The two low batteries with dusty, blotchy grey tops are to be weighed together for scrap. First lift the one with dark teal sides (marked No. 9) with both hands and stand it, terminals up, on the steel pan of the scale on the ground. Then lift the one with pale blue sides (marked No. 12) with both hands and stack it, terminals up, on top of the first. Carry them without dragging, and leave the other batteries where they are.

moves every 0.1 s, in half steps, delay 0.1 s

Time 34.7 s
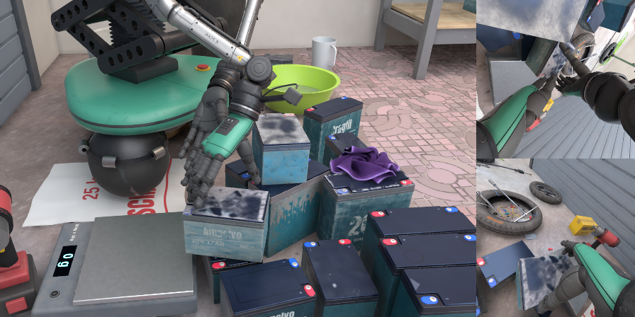C530 R499613416510599487424500435096t515488623i524632609m504620623r486621616l465618592e449522472 L481586437453465419497409542030t559397574i527356597m504349606r482355597l460377585e516517538

Lm500496495
Lm500495494
Lm500495494
Lm500496495
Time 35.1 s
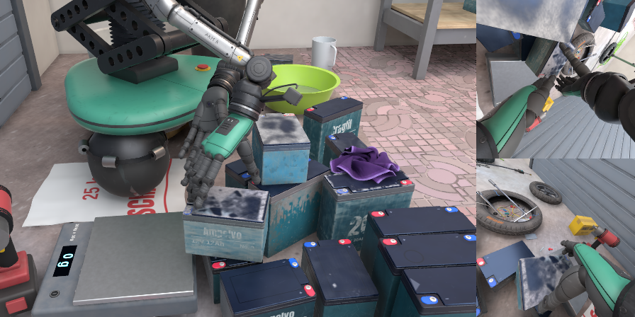C530 R499613417510599487424500435096t515488623i524632609m504620623r486621616l465618592e449522472 L481586437453465419497409542028t556396574i527356597m504351608r482355597l460377585e516517538

hold
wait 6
R503500500500488500500e482502490 L506504502502496504500
R506500499500474500500e468504483 L510510502505494506500
R503502500500468500500 L512514504508492506500
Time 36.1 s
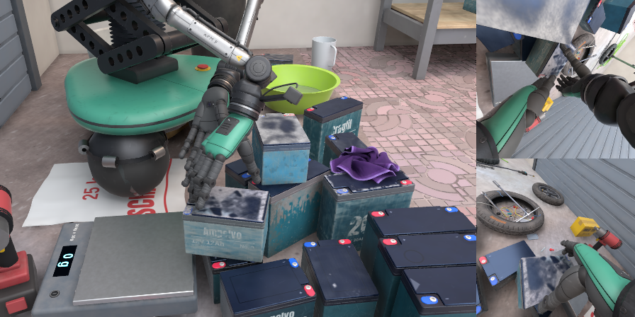C530 R500614416511599488428499430096t515488623i524632609m504620623r486621616l465618592e448522471 L482587437455465418498409541028t556396575i527356597m504350606r482355597l460377585e516517538

R506500499500468500500e465502483 L510510502508492506500
R506500499500468500500e466500476 L510510502507490507500
R506500499500470500500 L512512501507490507500
R503502500501470498500 L512512501507492507500
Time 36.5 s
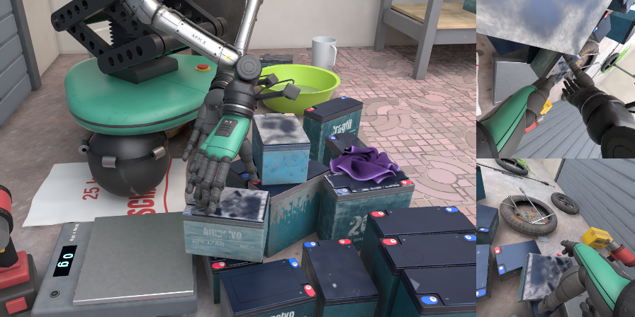C530 R501614416513599491446499416096t515488623i524632609m504620623r486621616l465618592e441522467 L485590438463467413500406535028t556396575i527356597m504350606r482355597l460377585e516517539

R507500497501468498500 L513510502508492506500
R507500497500468500500 L512510501508490506500
R506500499500470500500 L512510501508490506500
R506500499500470500500 L512510501507492507500
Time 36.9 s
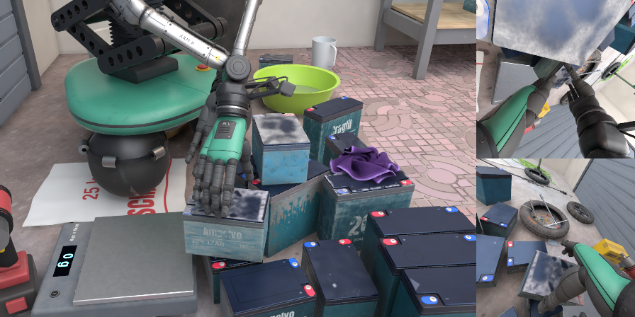C530 R502614416515599494466500406096t515488623i524632609m504620623r486621616l465618592e435522465 L488592438470471409502405530028t556396575i527356597m504350606r482355597l460377585e515518540

R504504498500472500500 L513512502507492507500
R504516498498482499500 L516516501510488510500
R500530500 L519520501513486509500
R502532501501498498500 L512518486517488504500
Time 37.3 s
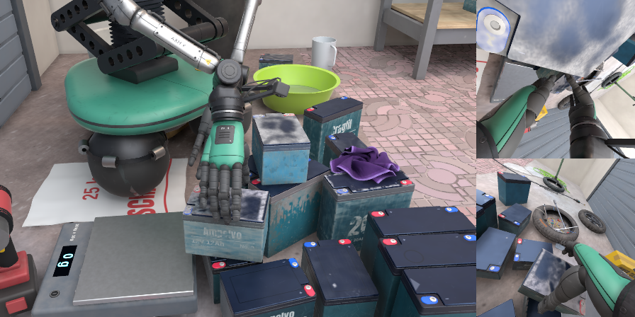C530 R503617416516599497482499402096t515488623i524632609m504620623r486621616l465618592e432522463 L491596438478475406506403524028t556396575i527356597m504350606r482355597l460377585e514518540

R500530497 L499514470518494498500
R500524493 L490512461519498494500
R499518492 L491512464519500494500
L496508478512500496500
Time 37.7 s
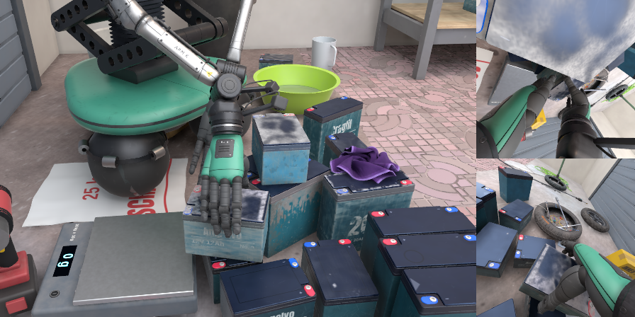C530 R503623415516599497483500402096t515488623i524632609m504620623r486621616l465618592e437522463 L491600432482488402504401512028t556396575i527356597m504350606r482355597l460377585e510516536

R498502499
hold
Rt499504501 L498498499
Rt499505501
Rt498504501
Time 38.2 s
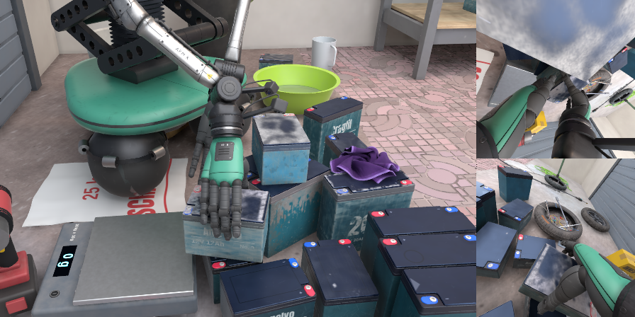C530 R503623415516599497482500402096t516487623i524632609m504620623r486621616l465618592e438522463 L491600430482492402503400508028t556396575i527356597m504350606r482355597l460377585e508515532

Rt507503501m500488503r502487505
Rt509501501m499484504r501485506
Rt511501501m499484504r499485505
Rt510501500m498484502r496484504
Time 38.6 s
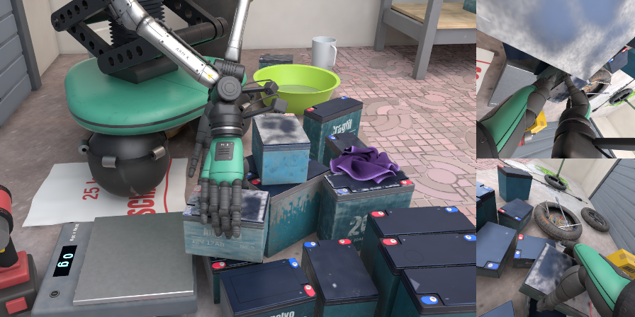C530 R503624415516599497482500402096t520489623i524632609m504610626r487611621l465618592e438522463 L491600430482492402503400508028t556396575i527356597m504350606r482355597l460377585e508515532

Rt503508501m499484502r496484503
Rt501515502m501484501r498484503
Rt500526504m502484500r498484502 L500500500
Rt500529505m504484501r498484502
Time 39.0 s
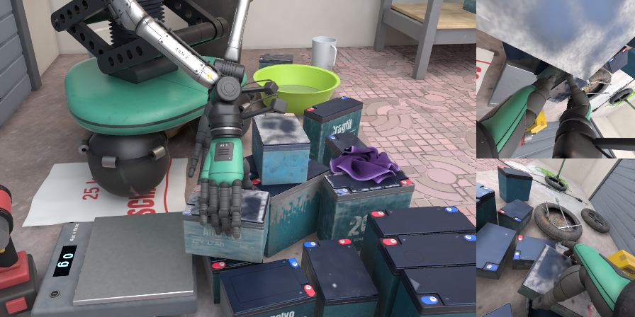C530 R503623414516599497483500401096t527491623i524632609m502601628r483600623l465618592e438521462 L491600430482492402503400508028t556396575i527356597m504350606r482355597l460377585e508515532

Rm505484500r497484502
Rr498483502
Rt498527504
Rr500482502
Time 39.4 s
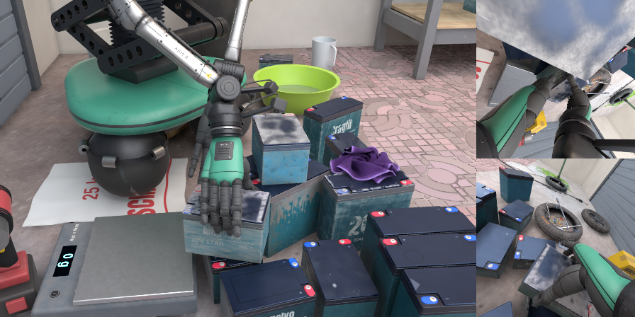C530 R503623414516599497484500401096t529492624i524632609m504603628r481601624l465618592e437521462 L491600430482492402503400508028t556396575i527356597m504350606r482355597l460377585e507514531

Rt496527504m503481500r501482502
R501502506500504500500 L498496496
R501502508 L496490488498500499500
R504502512500504500500 L495484482497500498500
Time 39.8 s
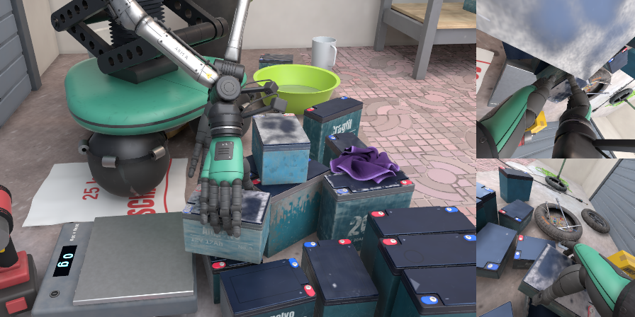C530 R503623414516599497483500401096t529493624i524632609m504603627r480601624l465618592e437522463 L491600430482492402503400508028t556396575i527356597m504350606r482355597l460377585e507515531

R503502517 L495480479m500495494
R505502521503504500500 L493478478494500498500m501495494
R507500522503506500500 L492476477m501495494
R507500525e507500505 L492476480491500499500m502499498
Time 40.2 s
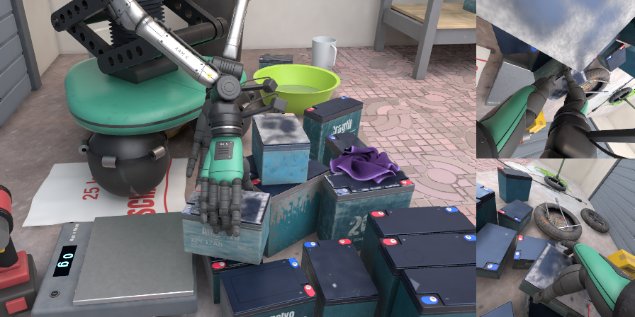C530 R503623415516599497482500402096t529497625i524632609m504606627r480604623l465618592e437522463 L490598427481492402501400508032t556396575i527356597m503342597r482355596l460377585e507514530

R508498527500506500500 L492478487490500498500m503502502r500502503
R508496527499508502500 L492476490485500497500i500503503m503503504r500504505
R507494529499510502500 L493476493483500496500
R508494530499512502500 L493472493481502496500i500503504m503502503r501503504
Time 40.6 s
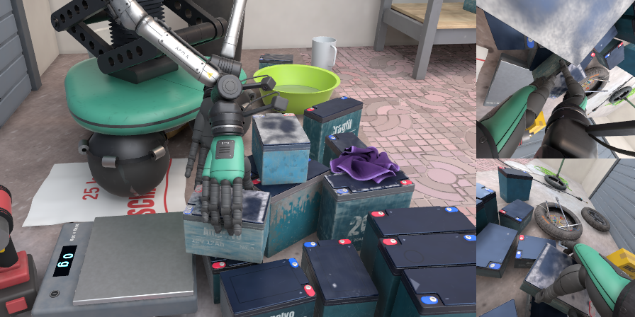C530 R503623415517599498482501402096t526498626i524632609m505608627r481607622l465618592e437521462 L489597425480492402500400508035t556396575i526354593m503340592r481352593l460377585e506513530

R508492530497512500500 L493470493480502498500
R508492527497512500500 L492470490480500498500
R508492527
R506494526499512502500
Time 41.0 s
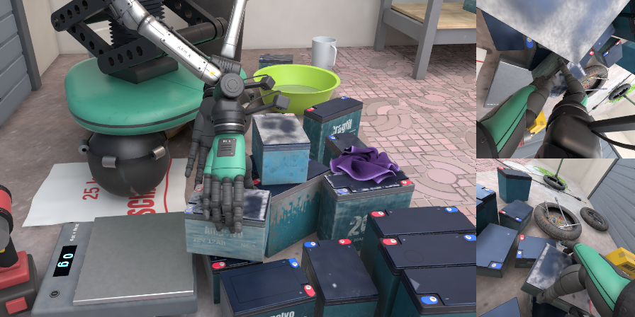C530 R504622417517598497481500402096t522498626i524632609m506609626r482609621l465618592e437522463 L488597426479491403498401510036t556396575i526352591m502339591r481351593l460377585e506514530

hold
hold
R506492526499512502500 L497468493476502500500
R509488526499514504500 L497466498473504500500
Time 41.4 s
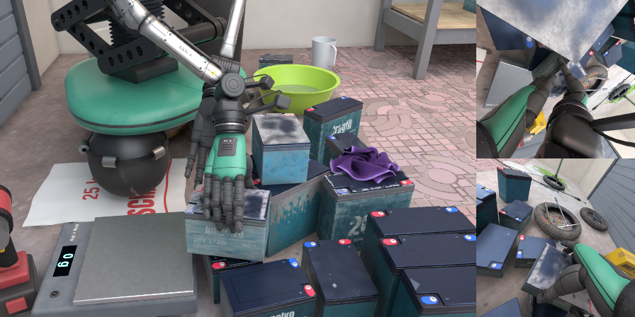C530 R504622417517599496481500402096t522499626i524632609m507609626r483610621l465618592e438522463 L488597425479491403497400509036t556396575i526352591m502339591r481351593l460377585e506514530

R510486527499516504500 L498464499473504500500
R513484526498516503500 L497462498471504499500
R513482524498516503500 L498460496470506501500
R514480522498516503500 L498460496470506501500
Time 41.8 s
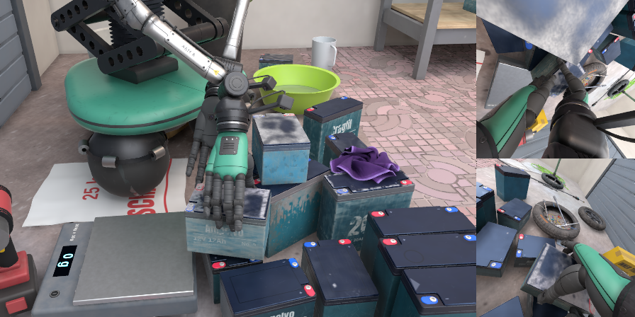C530 R504622417514599496478500402096t520498626i524632609m507609626r483610621l465618592e439522464 L489596427476487404497401514037t556396575i525351589m502338589r481351592l460377585e508515532

R514478522498516503500 L498456499467504501500
R515474520498516503500 L499454502466500503500
R512472518499516504500 L499452502465500505500
R510470517 L497450500466500503500
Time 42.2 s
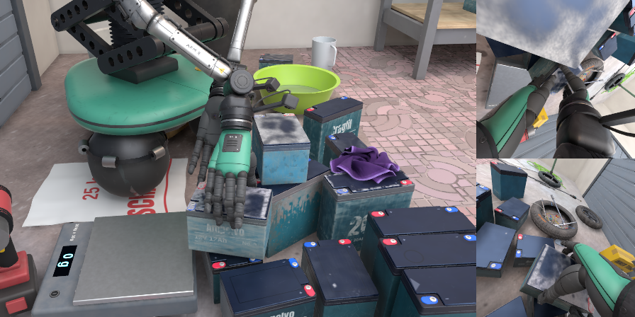C530 R505621418512599496475499403096t520498626i524632609m508609627r482610621l465618592e441522464 L490595430474480406498402521039t556396575i525350587m501336587r481350590l460377585e511516534

R507476517498512503500
R506482516 L492458490476500503500
hold
hold
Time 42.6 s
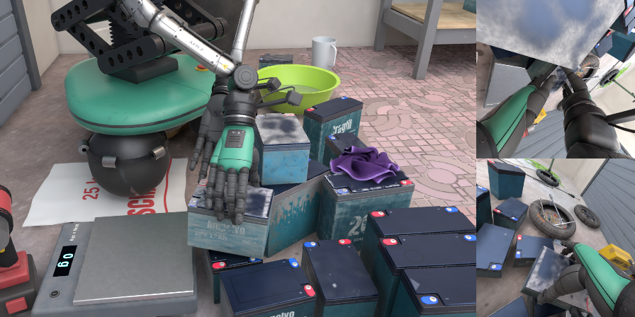C530 R506620418511599497473500404096t521498626i524632609m508608627r481610621l465618592e441522465 L490593432474475407499404527039t556396575i526349587m502336586r481350591l460377585e512516536

R502488514498508499500 L492472484483498503500
R498492513498504496500 L493482485489494505500
R495496511498500496500 L494488488492494504500i501507509
R496498512498500496500 L496494492493494503500
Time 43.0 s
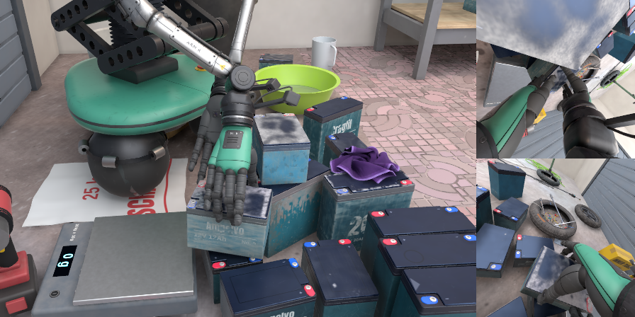C530 R505620418513599497474501403096t521498626i524632609m508608627r481609621l465618592e439522464 L490594432475476406500403525038t556396575i525351589m502337587r481351591l460377585e510516534

R499500509497506498500 L499498502494498498500i502504505
R499500504497512500500 L502500511492502494500i502502502m503502504
R498500503497514500500 L503506520491506491500i501500500m502500501r501501501
R498502499497514500500 L504510525494506491500i500501502m503500500r501501501
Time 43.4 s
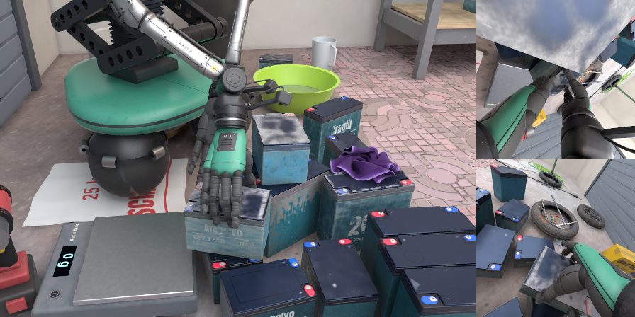C530 R504620417516599497475501403096t525497625i524632609m507606627r480607622l465618592e437522464 L490597432476479405499402522033t556396575i527356595m503341594r482354597l460377585e507515532

R497502498499514502500t500525503r501478503 L510510531494506491500
R498502499499514502500t499527503m500481500r501480503 L513508534492506494500
Rr501482503 L508504523
R499502502m500483500
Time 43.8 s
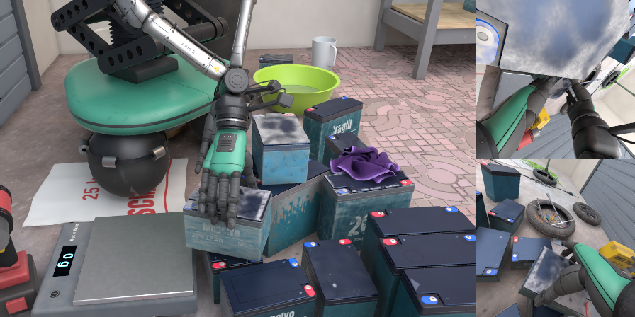C530 R503620416516599496470501405096t525494624i524632609m507603627r480603623l465618592e439522464 L491599438471476407495404526033t556396575i527356597m506341594r483355597l460377585e508516535

hold
hold
hold
hold
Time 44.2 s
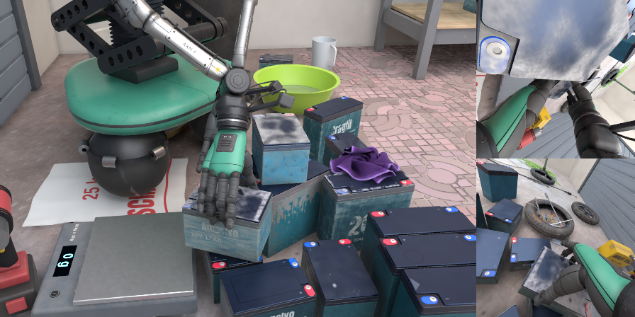C530 R503620416516599495468500405096t526494624i524632609m506603627r479603623l465618592e439522464 L492599440470475408495404527033t556396575i527356597m506341594r483355597l460377585e509517536

hold
L502498497
hold
hold
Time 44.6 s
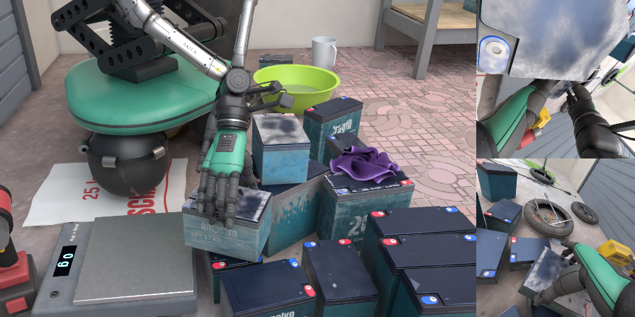C530 R503620416515599495468500405096t527494624i524632609m506603627r479603623l465618592e439522464 L492599439470475408495404527033t556396575i527356597m506341594r483355597l460377585e509517536

L500500500
hold
Rt495482494i501505495m500514497r497513495l498504496
Rt495480493m501516496r496515495
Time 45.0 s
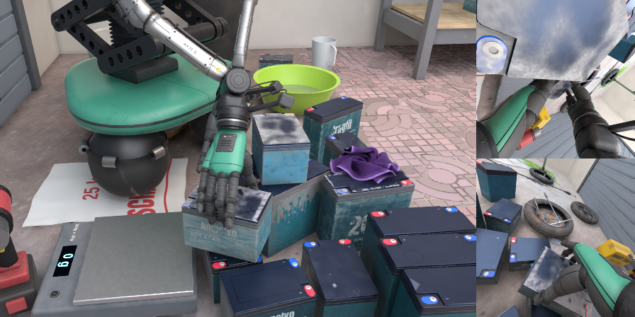C530 R503620416515599495467500405096t527494625i524632609m505603627r478602623l465618592e439522464 L492599439470475408495404527033t556396575i527356597m506341594r483355597l460377585e508517536

Ri501505495m501516496r496515494
R500498500m500514495r501515493l499502498
Rm499508498r506510495
Rm498503499r508506497
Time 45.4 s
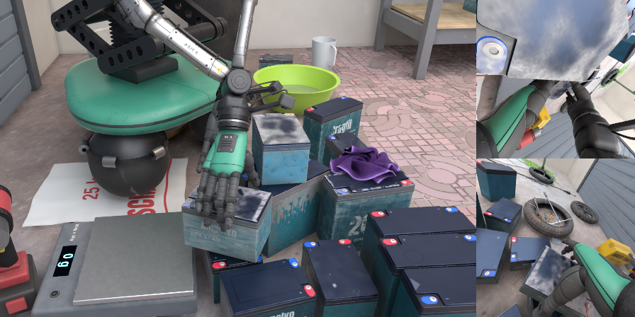C530 R503621416515599495467500406096t522475618i525638603m506621623r475619617l463621588e440522465 L492599439471475408495404527033t556396575i527356597m506341594r483355597l460377585e508517536

Rr507501499
hold
Rr503500500
hold
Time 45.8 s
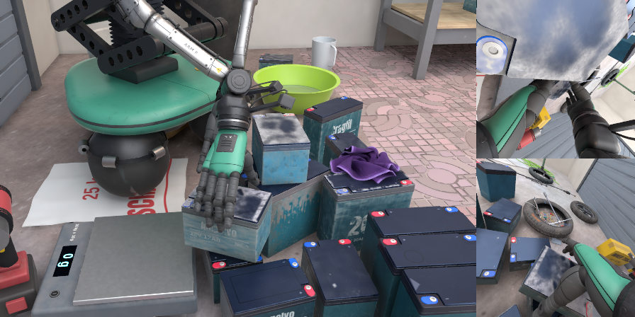C530 R503621416515599495467500406096t522474618i525638603m504624622r485625614l463622587e440522465 L492599439470475408495404527033t556396575i527356597m506341594r483355597l460377585e508516536

hold
R500502507500500503500 L497498493501500498500
R499506512 L495496487505500496500
R499508509 L494494484507498497500
R498510503 L496496485507496497500
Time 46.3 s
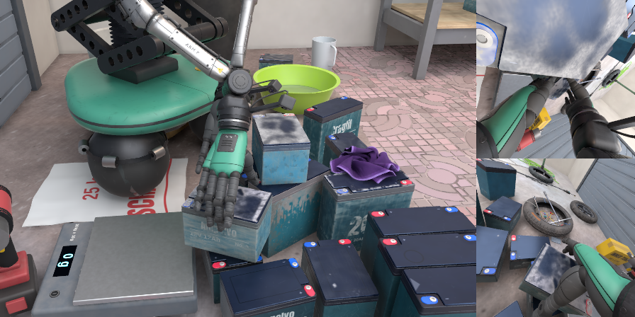C530 R503622418514599495467500406096t522474618i525638603m504624622r485625614l463622587e440522465 L491599437470478407494403525033t556396575i527356597m506341594r483355597l460377585e509516535

R500508500 L494496484
R502506501 L492496484504498498500
hold
hold
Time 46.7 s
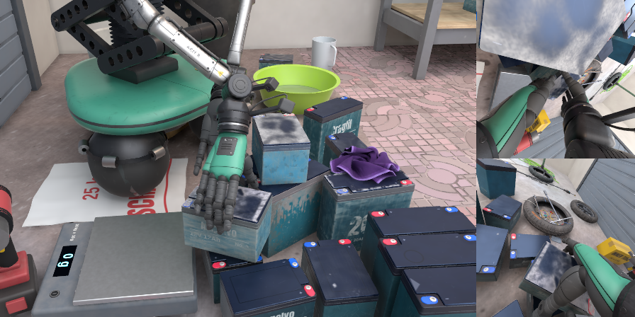C530 R503623418514599495467500406096t522474618i525638603m504624622r485625614l463622587e442522465 L490598434472481406492403522033t556396575i527356597m506341594r483355597l460377585e509516535

L500500500
hold
hold
Rm500492502
Rm500484505
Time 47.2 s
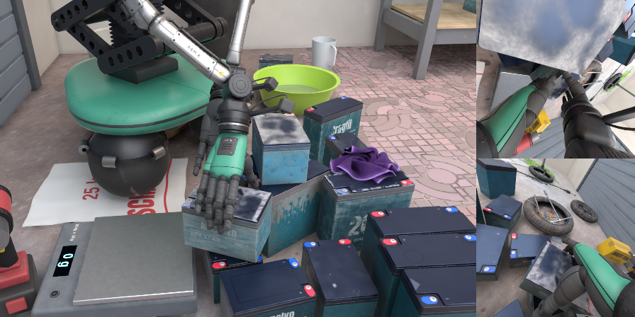C530 R503623418514599495467500406096t522474618i525638603m504624622r485625614l463622587e442522465 L490598434472482406492403521033t556396575i527356597m506341594r483355597l460377585e508516535

Rm500484505
Rm500484504
Rm499484503
Rm499484502
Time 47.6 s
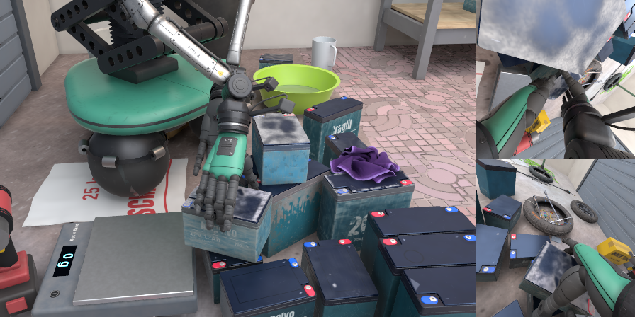C530 R503623418514599495467500406096t522474618i525638603m504611626r485625614l463622587e442522465 L490598434472482406492403522033t556396575i527356597m506341594r483355597l460377585e508516535

R500500503502500501500m499484502
Rm499484502
Rm499484502
hold
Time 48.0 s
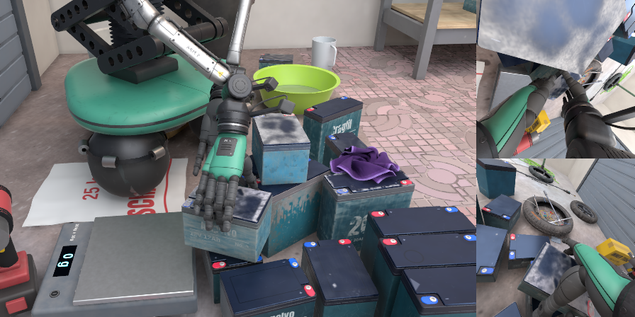C530 R502623417513599495467499406096t522475618i525638603m504607627r485625614l463622587e442522465 L490598434472482406492403522033t556396575i527356597m506341594r483355597l460377585e508516534

hold
Rt501510504m499485501
Rt502519506
Rt503522507
Rt503529506
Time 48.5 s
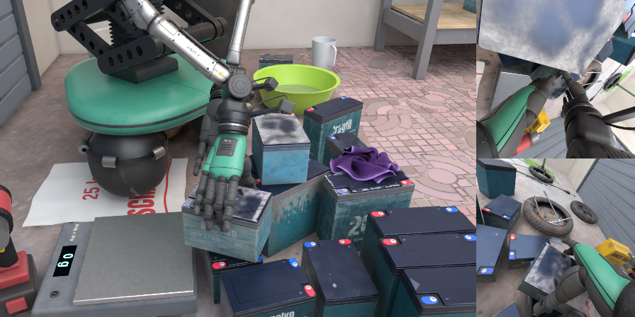C530 R502623417513599495467499406096t523487622i525638603m503606627r485625614l463622587e442522465 L490598434472482406492403521033t556396575i527356597m506341594r483355597l460377585e508516535

R503500510t503534505
Rt503538502
Rt503539500
Rt500539499
